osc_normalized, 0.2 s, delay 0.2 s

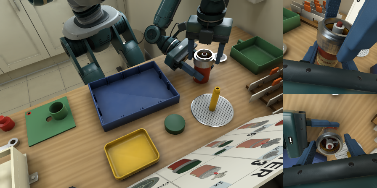R 556 50 91, 1 0 -100, 88 47 1, 70. L 565 51 38, 94 14 -30, 14 -99 -1, 50. Camera 833 -381 496, -55 37 -75, 64 76 -10

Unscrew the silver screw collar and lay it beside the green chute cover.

[0.001, 0.000, -0.002, 0.001, -0.001, -0.478, -0.27, 0.000, 0.000, 0.000, 0.000, 0.000, 0.000, 0.31]
